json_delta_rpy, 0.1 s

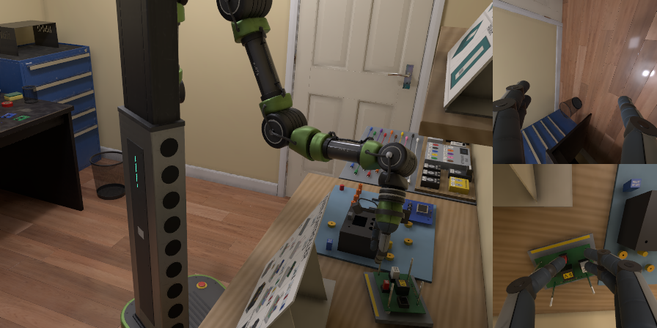R 118 -757 973, 5 10 -99, 77 63 10, 27, tips 0 -23 146, 12 22 146, -12 21 147. L 217 647 877, 54 41 -74, -62 -40 -67, 126, tips 0 75 145, 12 -74 147, -12 -74 147. Base. Camera -723 -1295 1620, 56 72 -41, 80 -60 3

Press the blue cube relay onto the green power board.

{"right": {"position": {"x": 1.9, "y": 7.1, "z": 0.0}, "rotation": {"roll": -0.3, "pitch": 0.0, "yaw": -7.7}, "grip": 0.21}}
